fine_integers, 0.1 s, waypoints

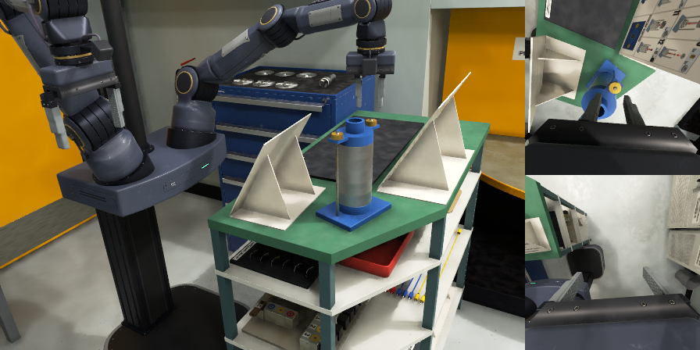R 343 -401 1217, 0 0 -100, 0 -100 0, 110. L 646 175 1140, 0 0 -100, 96 29 0, 40. Base. Camera 1024 -864 1453, -52 75 -42, 84 54 -7
34317,-40128,121720,-31411,19,27,11000,64574,17521,114018,-18747,-25205,9,3956,0,0,0

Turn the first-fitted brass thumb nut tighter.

34333,-40111,121719,-31411,18,12,11000,62190,10265,114683,-4988,-31004,-34,3956,22,-85,2
